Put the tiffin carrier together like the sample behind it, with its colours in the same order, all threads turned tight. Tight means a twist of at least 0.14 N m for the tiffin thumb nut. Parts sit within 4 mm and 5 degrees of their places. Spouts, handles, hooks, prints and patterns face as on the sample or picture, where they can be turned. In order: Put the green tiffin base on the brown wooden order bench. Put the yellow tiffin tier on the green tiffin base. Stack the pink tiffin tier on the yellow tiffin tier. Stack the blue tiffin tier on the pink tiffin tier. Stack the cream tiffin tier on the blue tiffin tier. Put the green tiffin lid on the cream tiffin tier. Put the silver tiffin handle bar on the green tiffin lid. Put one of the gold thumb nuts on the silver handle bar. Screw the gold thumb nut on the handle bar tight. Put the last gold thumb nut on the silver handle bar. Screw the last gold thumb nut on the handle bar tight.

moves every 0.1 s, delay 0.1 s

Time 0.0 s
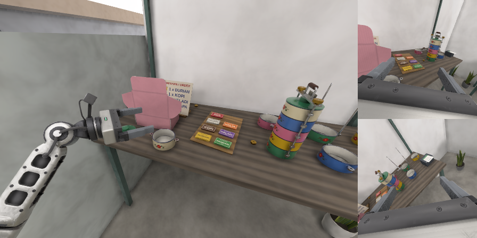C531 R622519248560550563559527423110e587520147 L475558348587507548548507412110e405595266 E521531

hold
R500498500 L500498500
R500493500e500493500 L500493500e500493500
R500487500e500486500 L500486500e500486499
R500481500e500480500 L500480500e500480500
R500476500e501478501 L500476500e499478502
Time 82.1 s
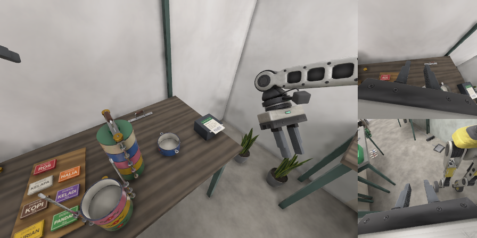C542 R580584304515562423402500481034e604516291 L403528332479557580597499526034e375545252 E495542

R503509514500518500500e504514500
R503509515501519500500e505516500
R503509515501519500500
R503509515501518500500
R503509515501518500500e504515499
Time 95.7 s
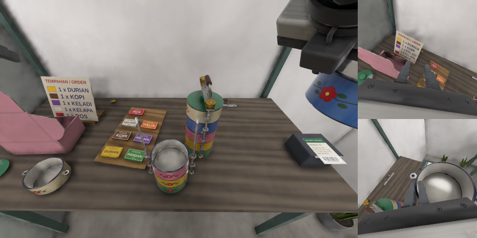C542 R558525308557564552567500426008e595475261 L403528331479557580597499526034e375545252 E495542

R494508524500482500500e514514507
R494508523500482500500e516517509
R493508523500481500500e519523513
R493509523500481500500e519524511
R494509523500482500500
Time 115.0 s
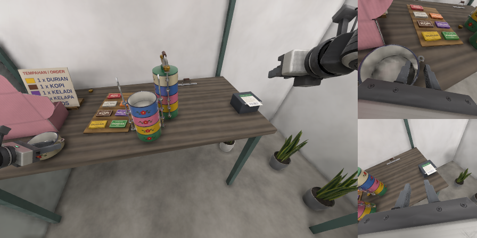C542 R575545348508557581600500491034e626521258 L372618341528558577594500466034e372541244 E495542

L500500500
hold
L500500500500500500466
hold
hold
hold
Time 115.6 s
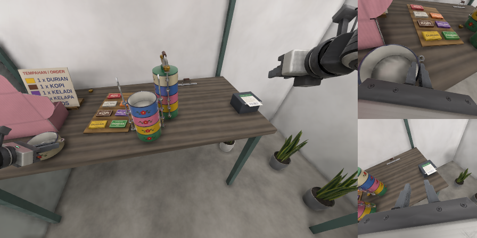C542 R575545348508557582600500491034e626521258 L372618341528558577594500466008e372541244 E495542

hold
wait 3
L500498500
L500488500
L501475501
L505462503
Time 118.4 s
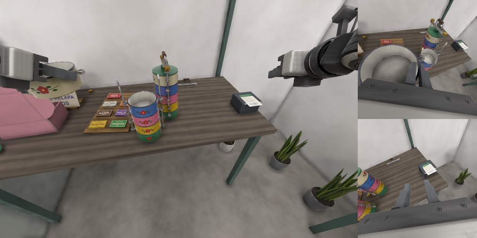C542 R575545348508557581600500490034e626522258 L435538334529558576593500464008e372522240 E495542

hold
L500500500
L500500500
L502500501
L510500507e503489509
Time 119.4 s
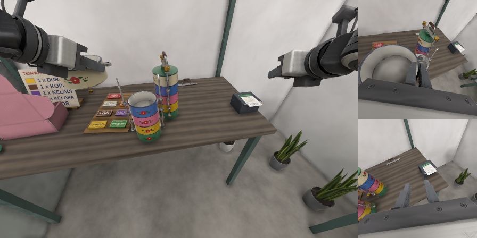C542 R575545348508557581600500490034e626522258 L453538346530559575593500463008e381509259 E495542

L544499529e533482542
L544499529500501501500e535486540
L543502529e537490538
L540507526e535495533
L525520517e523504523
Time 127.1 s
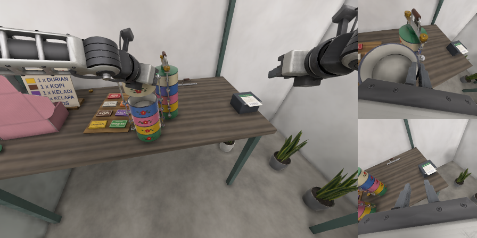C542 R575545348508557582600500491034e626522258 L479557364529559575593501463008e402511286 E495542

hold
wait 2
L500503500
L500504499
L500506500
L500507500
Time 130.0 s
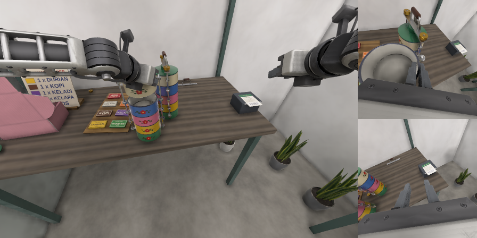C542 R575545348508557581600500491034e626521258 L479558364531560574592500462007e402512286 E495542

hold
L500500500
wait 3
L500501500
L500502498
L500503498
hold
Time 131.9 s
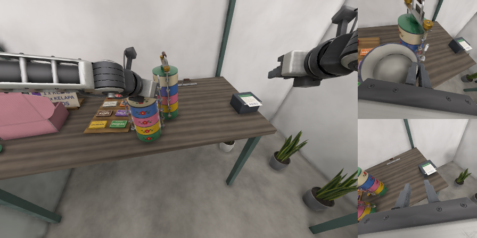C542 R575545348508557582600500491034e626522258 L479567363530559575593501462007e402517287 E495542

L500495500497500501500
L500494500496500501500
L500495499497500502500
hold
hold
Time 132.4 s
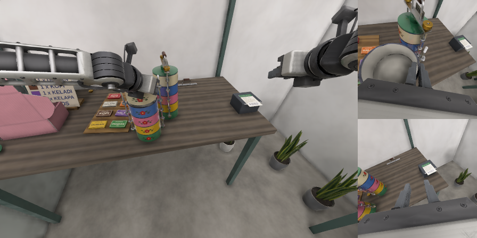C542 R575545348508557581600500490034e626522258 L479566363529564572593501462007e403514287 E495542

L500502500
L500504500
L500505500
L500505500
hold
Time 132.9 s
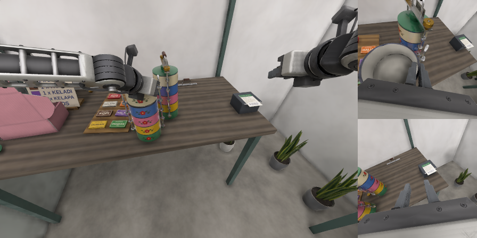C542 R575545348508557581600500491034e626522258 L479568363529564572593501462007e403516288 E495542

hold
hold
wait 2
Le496511500
Le495525502
Le493531501
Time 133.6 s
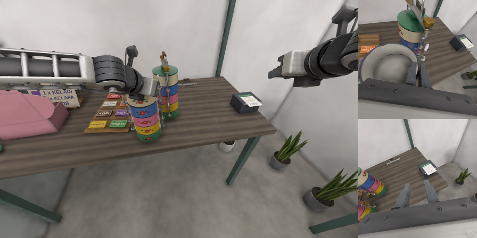C542 R575545348508557581600500491034e626521258 L479568363529564572593501462007e402521288 E495542

L500500500500500500500e495532501
Le497533501
Re500499500 Le499534500
Le500534499
Le504532500
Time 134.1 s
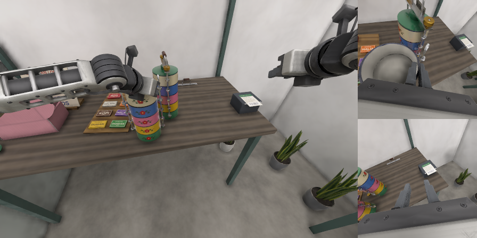C542 R575545348508557582600500491034e626522258 L479568363529564571593500462007e401539288 E495542

Le505532499
Le509535499
Le512534499
Le513532498
Le515530498
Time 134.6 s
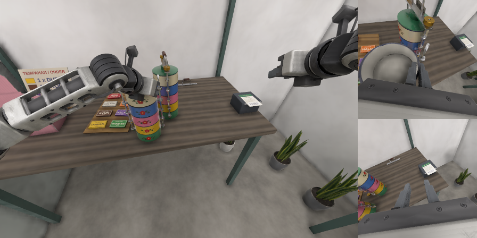C542 R575545348508557581600500490034e626522258 L479568363529564571593500462007e405556288 E495542

Le517530497
hold
Le505508499
L500499500
hold
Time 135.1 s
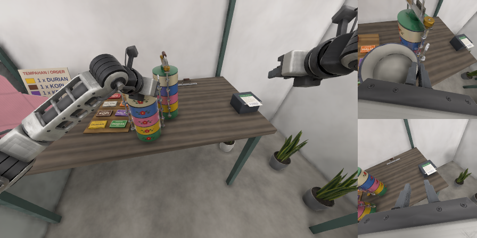C542 R575545348508557581600500491034e626522258 L479568363529564571593500462007e410565287 E495542

hold
L499499500500500500527
hold
hold
L500499499
L500488499
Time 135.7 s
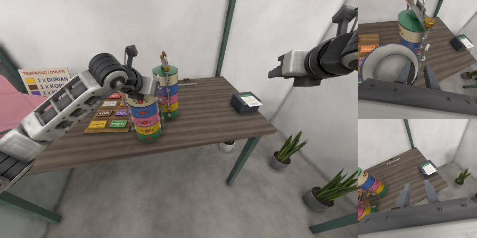C542 R575545348508557582600500491034e626522258 L479567363529564571593500462034e410565287 E495542

L500475500501499500500
L500461500501497500500
L497452499500496500500
L490449495500494500500
L482453491500492500500
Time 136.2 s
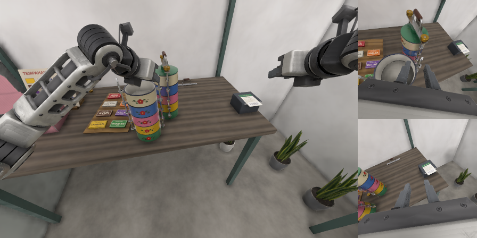C542 R575545348508557581600500490034e626522258 L478549362525563573594501467034e412554293 E495542

L471463485500492500500
L461473480501492500500
L455485476501492500500
L453494475500493500500
L452499475500493500500
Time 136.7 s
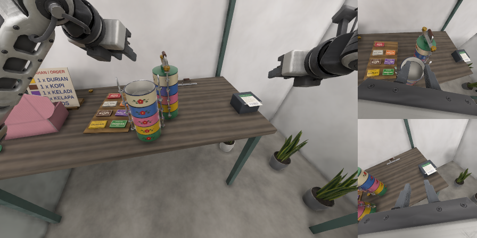C542 R575545348508557582600500491034e626522258 L459534352514562577598501481034e400548287 E495542

L452501475500494500500
L452501475500494500500
L451501477500493500500
L450500479500493500500
L449500481500494500500
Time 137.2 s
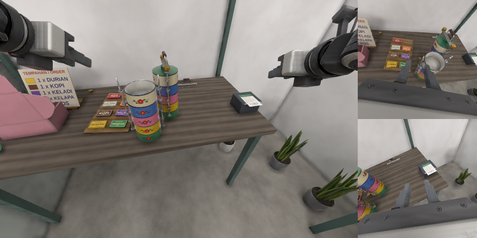C542 R575545348508557582600500491034e626522258 L432534339505562579600500494034e383549267 E495542

L448500484500494500500e477498455
L447500487500493500500
L447500490501493500500
L446500492501493500500
L445501495500493500500
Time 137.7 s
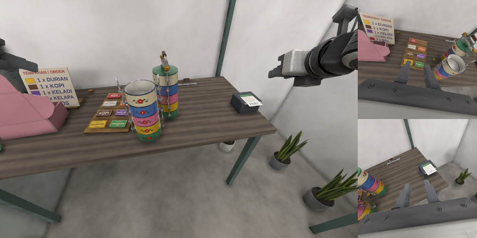C542 R575545348508557581600500491034e626522258 L404533332496561579600500505034e372544241 E495542

L446500498500493500500e495491469
L446499500501493501500e500506487
L445501502500493501500
L445501504500493500500
L446501506501493500500
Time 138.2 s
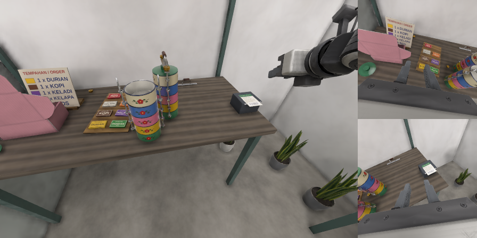C542 R575545348508557582600500491034e626522258 L374534332486560578598500518034e371544233 E495542

L446503507501493500500
L446507506500493500500
L448513506500492501500
L451520506501491501500
L456529506501491501500
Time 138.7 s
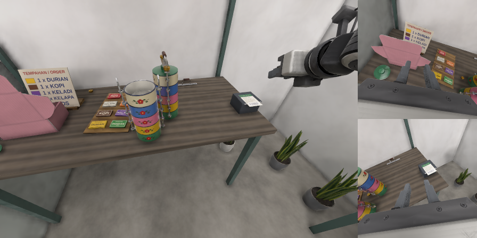C542 R575545348508557582600500491034e626522258 L343539336474559576595500532034e371543233 E495542

L462537505501491500500
L470544503501491500500e504521502
L478549502501491500500
L486551502500492501500
L492552501500493501500
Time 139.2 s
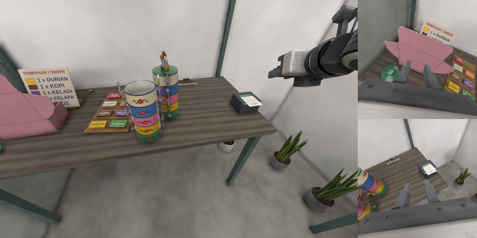C542 R575545348508557581600500491034e626522258 L328563337462558572588500547034e373554234 E495542

L496553500501493500500
L498553499501493500500
L499553499500494500500
L500552499500494500500
L500547499500494501500
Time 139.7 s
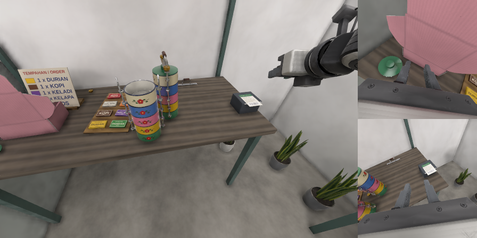C542 R575545348508557581600500491034e626522258 L326592337454558567582500557034e378567233 E495542

L500540500500495501500
L499530500500496500500
L499520500
L500510500500499500500
hold
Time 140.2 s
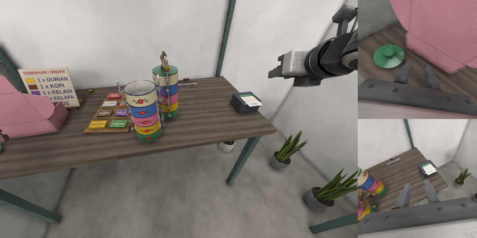C542 R575545348508557581600500491034e626522258 L326606337450558564579500562034e383574235 E495542

hold
hold
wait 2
L500500499
hold
hold
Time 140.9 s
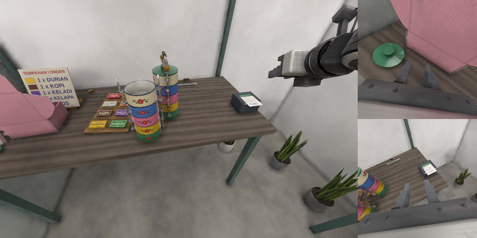C542 R575545348508557581600500491034e626522258 L326606337449558564578500562034e383574235 E495542

hold
B504500504
B516500516
B532501531
L498502500 B545502544
R498501503 B551502550
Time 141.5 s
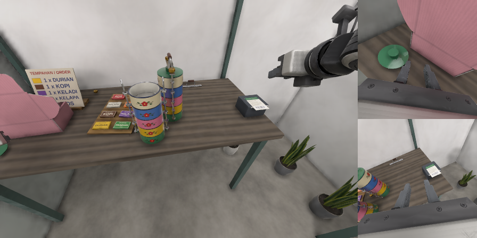C542 R575545348508557582600500491034e626522258 L326606336449558564578500562034e383574235 E495542

B549502548
B540502540
B525501526
L501499499
R502499497 L502498500
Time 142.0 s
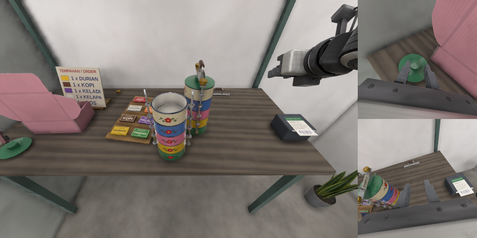C542 R575545348508558581600500490034e626521258 L326606336449558564579500562034e383574234 E495542

R502499497
hold
hold
hold
hold
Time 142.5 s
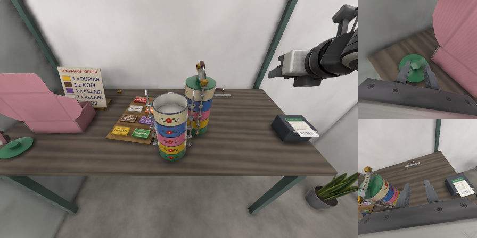C542 R575545348508557582600500490034e626522258 L326606337449558564578500562034e383574235 E495542

E512500
E538500
E571500
E596500
E602500
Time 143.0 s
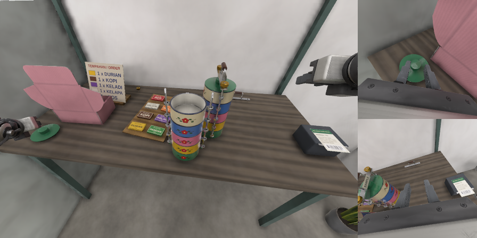C542 R600545327527557577594500467034e629522227 L356606375466558574591500542034e387574263 E509542

E587500
E556500
hold
hold
hold
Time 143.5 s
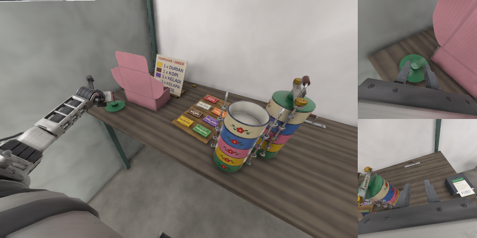C542 R625545292549557566580500440034e622522188 L407606412490558581599500512034e402574296 E526542

hold
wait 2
L499505508500500500532
L498511517
L498518523
L498522523
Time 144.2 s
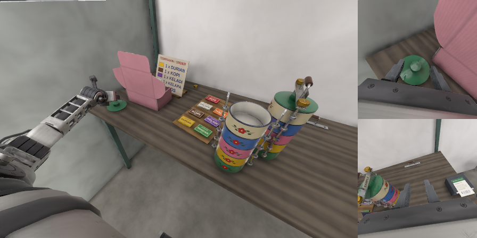C542 R625545292549557565580500440034e622522188 L407611418490558581599500512066e408575302 E527542

L498522515
L499521506
L500518501
L500512500
L500506500
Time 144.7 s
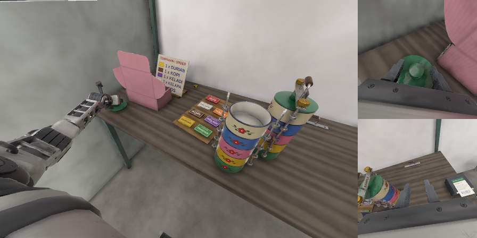C542 R625545292549557565580500440034e622522188 L406620422490558581599500512066e415576307 E527542

L500502500
hold
hold
hold
Le504504499
Le508508499
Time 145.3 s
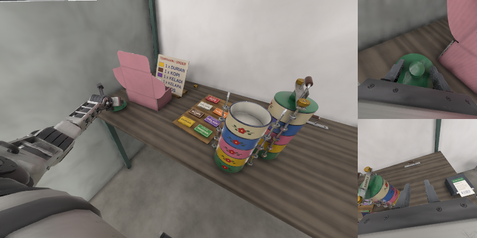C542 R625545292549557565580500440034e622522188 L406621422490558581599500512066e416577307 E527542

Le510509499
hold
hold
hold
L499500500501499500460
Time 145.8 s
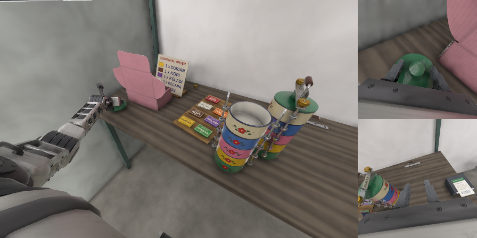C542 R625545292549557565580500440034e622522188 L406621422490558581599500512066e418579306 E527542

L499500500501499500460
L500500500500499500460
hold
hold
L500498500
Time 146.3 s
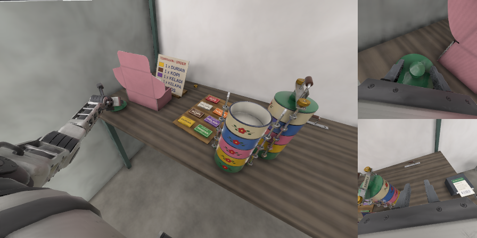C542 R625545292549557565580500440034e622522188 L406621422489557581599500513062e418579306 E527542

L500487500500500500460e499500498
L501474499500501500490e494500496
L510466492500504500490
L519464484500508500490
L530468476500512500500
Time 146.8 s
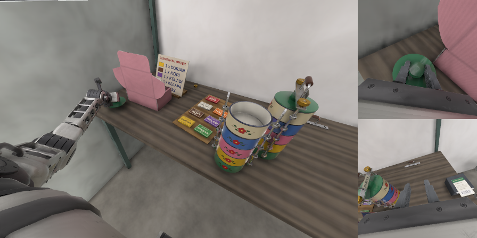C542 R625545292549558565580500440034e622521188 L409610420492557582600500509037e413579302 E527542

L538475470500514500500
L543479467500516500500
L543479466500516500500
L542479466500516499500
L542479466500516499500
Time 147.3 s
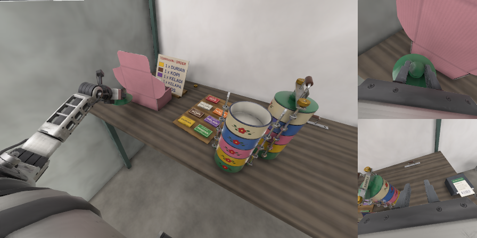C542 R625545292549557565580500440034e622522188 L432595401516557580598500480037e402579290 E527542

L542479465500517500500
L542478465500517500500
L542479465500516500500
L542479465500516500500
L542479465500516499500
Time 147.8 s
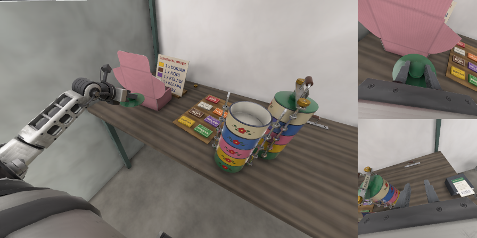C542 R625545292549557565580500440034e622522188 L452585384537557573589501455037e397576284 E527542

L542478465500516499500
L541479465500516500500
L541478465500516500500
L541479464499516500500
L541479464499516500500
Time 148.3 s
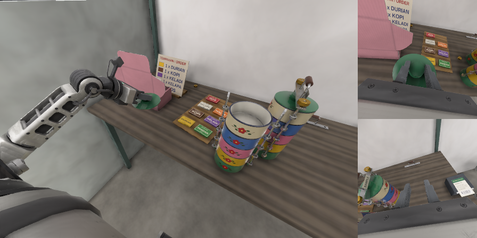C542 R625545292549557565580500440034e622521188 L476572363558558558570501429037e395571288 E527542

L540478464500516499500
L540478464500516499500
L540478464500516500500
L540478464500516500500
L540479464500516499500
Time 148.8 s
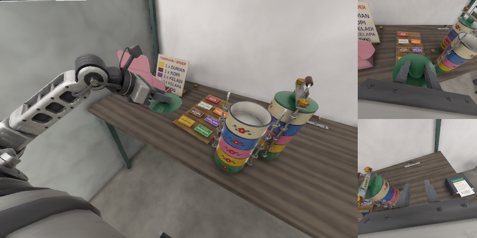C542 R625545292549557565580500440034e622521188 L495562345571558540549501413037e398564300 E527542

L540478464500516499500
L539478464500516499500
L539478464500516500500
L539478463500516500500
L538478464500516500500
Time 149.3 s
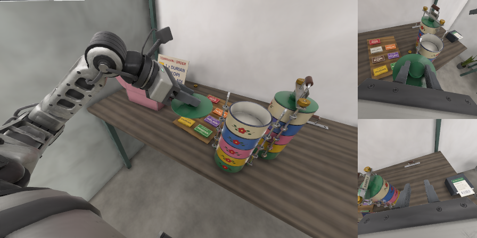C542 R625545292549557565580500440034e622521188 L516551325580558518521501402037e419564317 E527542

L534481468500514499500
L529484472500512499500
L522487479500509500500
L515491486500506500500
L507495493
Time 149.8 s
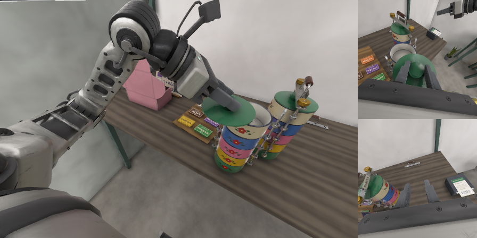C542 R625545292549557565580500440034e622521188 L532542310582558499498501400037e439561326 E527542

L502498498499501500500
hold
hold
L508500507500500499500
L517499515
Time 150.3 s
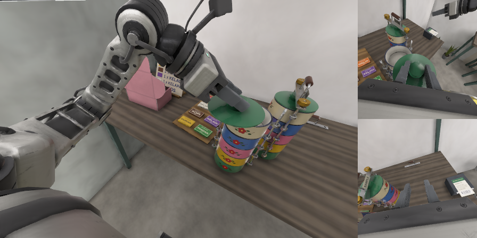C542 R625545292549557565580500440034e622522188 L533541309582558498497500400037e441561326 E527542

L526499522
L532499527e526498503
L536500530e528499502
L534504529
L523518519
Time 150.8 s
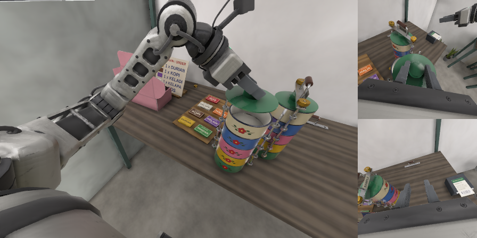C542 R625545292549557565580500440034e622522188 L549542323582558497497500400037e454560328 E527542

L511530509
L503530504
L500524501500500499500
L500517500
L500511500
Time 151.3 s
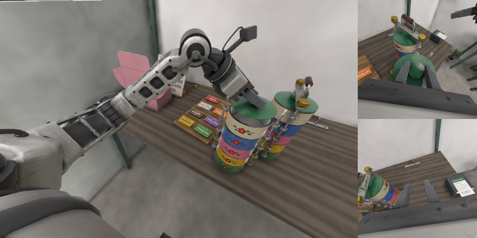C542 R625545292549557565580500440034e622522188 L554556327582557498497500400037e451568324 E527542

L500507500
L500506500
L500504500
hold
hold
